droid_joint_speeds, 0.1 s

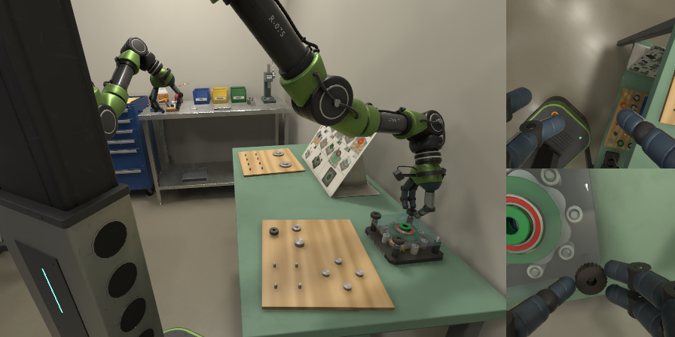R joints 45 33 46 -31 -90 -70, 445 -637 80, 10 6 -99, 88 46 12, 24, tips 0 -22 145, 12 20 147, -12 20 147. L joints 17 5 124 37 -97 127, 512 279 308, 18 3 -98, 66 -75 10, 57, tips 0 31 145, 12 -57 147, -12 -29 147. Torso joints 825. Base. Camera -345 -508 515, 82 40 -41, 42 -91 -3

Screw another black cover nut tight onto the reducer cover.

[0.05, -0.34, 0.55, 0.18, 1.03, -1.96, 0.78, 0.000, 0.000, 0.000, 0.000, 0.000, 0.000, 0.000, 0.000, 0.000, 0.00, 0.00, 0.00, 0.00, 0.00, 0.00, 0.55, 0.000, 0.000, 0.000, 0.000, 0.000, 0.000, 0.000, 0.000, 0.000, 0.000, 0.000, 0.000, 0.00]
